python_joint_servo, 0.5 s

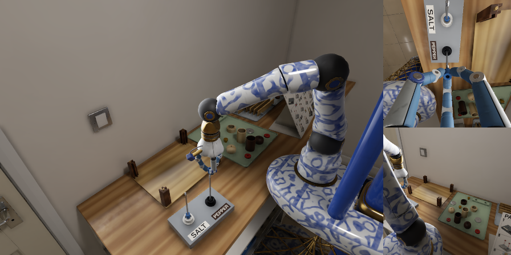R joints -89 23 -46 101 18 64 73, 332 346 224, 1 0 -100, 81 -59 1, 11, tips 0 -13 146, 13 7 146, -11 6 146. Torso joints 574. Base. Camera -47 794 812, 59 -58 -56, -72 -69 -6
arm.servo_j([-1.549, 0.401, -0.811, 1.757, 0.315, 1.112, 1.266])
arm.gripper.move(0.011)
arm.move_thumb(0.000, -0.013, 0.146)
arm.move_index(0.013, 0.007, 0.146)
arm.move_middle(-0.011, 0.006, 0.146)
torso.move(0.574)
base.move(0.000, 0.000, 0.000)

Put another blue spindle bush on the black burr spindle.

arm.servo_j([-1.540, 0.417, -0.800, 1.777, 0.329, 1.078, 1.255])
arm.gripper.move(0.000)
arm.move_thumb(0.000, 0.000, 0.139)
arm.move_index(-0.002, -0.002, 0.137)
arm.move_middle(0.004, -0.003, 0.137)
